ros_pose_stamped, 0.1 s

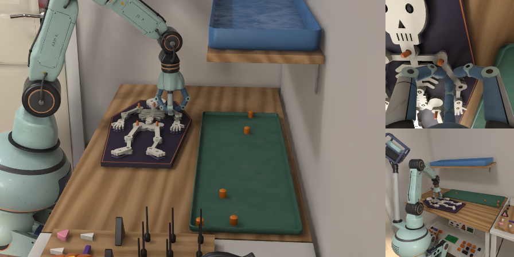R 389 97 27, 2 2 -100, 87 -49 1, 14, tips 0 -15 132, 15 8 133, -11 6 132. Base. Camera 561 -1755 745, -5 92 -38, 100 6 1
pose: {position: {x: 0.3895, y: 0.0968, z: 0.0274}, orientation: {x: -0.862, y: -0.507, z: -0.014, w: 0.003}}
gripper: {position: 0.0141}
thumb: {thumb_x: 0.0000, thumb_y: -0.0154, thumb_z: 0.1320}
index: {index_x: 0.0148, index_y: 0.0084, index_z: 0.1327}
middle: {middle_x: -0.0115, middle_y: 0.0055, middle_z: 0.1321}
base: {forward: 0.0000, left: 0.0000, turn_left: 0.000}

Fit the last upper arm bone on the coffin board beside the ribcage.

pose: {position: {x: 0.3894, y: 0.0967, z: 0.0244}, orientation: {x: -0.862, y: -0.507, z: -0.014, w: 0.003}}
gripper: {position: 0.0122}
thumb: {thumb_x: 0.0000, thumb_y: -0.0152, thumb_z: 0.1323}
index: {index_x: 0.0128, index_y: 0.0072, index_z: 0.1318}
middle: {middle_x: -0.0101, middle_y: 0.0065, middle_z: 0.1319}
